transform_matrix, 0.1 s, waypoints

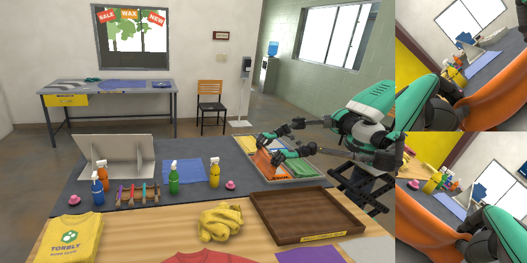R 785 -115 100, 54 6 -84, 83 12 54, 0, tips 13 45 122, 21 57 126, 3 57 125, -13 50 122, -27 52 110. L 790 74 98, 52 -8 -85, -83 18 -53, 0, tips 20 -46 122, 21 -62 127, 5 -54 125, -13 -49 121, -28 -51 109. Base. Camera 1515 1087 806, -22 -88 -41, -97 23 4
right matrix: -0.134 0.830 0.542 0.785 0.991 0.124 0.055 -0.115 -0.021 0.544 -0.839 0.100; gripper: 0.000; thumb: 0.013 0.045 0.122; index: 0.021 0.057 0.126; middle: 0.003 0.057 0.125; ring: -0.013 0.050 0.122; little: -0.027 0.052 0.110
left matrix: -0.191 -0.830 0.524 0.790 -0.981 0.175 -0.080 0.074 -0.025 -0.529 -0.848 0.098; gripper: 0.000; thumb: 0.020 -0.046 0.122; index: 0.021 -0.062 0.127; middle: 0.005 -0.054 0.125; ring: -0.013 -0.049 0.121; little: -0.028 -0.051 0.109
base: 0.000 0.000 0.000

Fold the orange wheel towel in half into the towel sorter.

right matrix: -0.134 0.831 0.540 0.794 0.991 0.123 0.055 -0.115 -0.021 0.542 -0.840 0.116; thumb: 0.021 0.079 0.100; index: 0.020 0.033 0.114; middle: 0.005 0.045 0.119; little: -0.027 0.053 0.110
left matrix: -0.192 -0.831 0.522 0.799 -0.981 0.176 -0.080 0.074 -0.025 -0.528 -0.849 0.113; thumb: 0.021 -0.079 0.101; index: 0.019 -0.033 0.114; middle: 0.005 -0.043 0.119; ring: -0.013 -0.050 0.121; little: -0.028 -0.052 0.109
base: 0.000 0.001 0.000
